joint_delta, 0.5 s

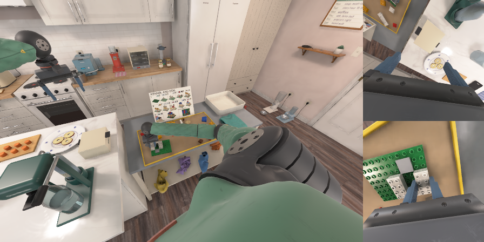R joints 28 44 -48 100 48 -88 71, 693 -297 34, 0 -1 -100, 51 86 0, 30. L joints 97 18 -89 76 -84 95 -122, 899 -36 533, 0 0 -100, 0 100 0, 110. Torso joints 866. Camera 125 -62 850, 52 -51 -69, -70 -71 1

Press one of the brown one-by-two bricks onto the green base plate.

R500500502501506498499515 L500500500501500500501500
